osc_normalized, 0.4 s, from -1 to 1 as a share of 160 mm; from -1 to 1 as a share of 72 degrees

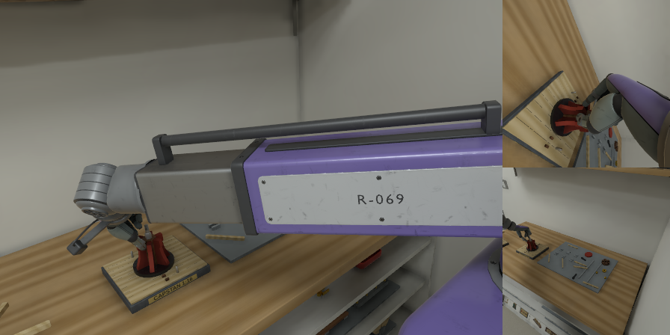R 675 268 94, 6 -45 -89, 100 10 2, 3, tips 15 32 122, 15 64 122, 7 36 86, -9 31 78, -18 32 70. Base. Camera 7 442 498, 75 -54 -37, -61 -79 -7

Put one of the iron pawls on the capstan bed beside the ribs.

[-0.001, 0.034, 0.122, 0.000, 0.000, 0.000, 0.93, 0.000, 0.000, 0.000, 0.000, 0.000, 0.000, 0.000, 0.000, 0.000, 0.000, 0.000, 0.000, 0.000, 0.000, 0.000, 0.000, 0.000, 0.000]
